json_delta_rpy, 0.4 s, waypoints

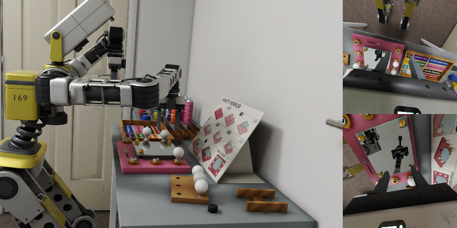R 459 -70 145, 0 0 -100, 100 -3 0, 57. L 250 89 272, 0 0 -100, -1 100 0, 52. Base. Camera 205 -1303 430, 21 96 -18, 98 -19 8

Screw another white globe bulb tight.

{"right": {"position": {"x": 45.7, "y": -140.1, "z": -14.5}, "rotation": {"roll": -0.1, "pitch": -0.2, "yaw": 18.6}}, "base": {"forward": 0.2, "left": 0.0, "turn_left": 0.0}}
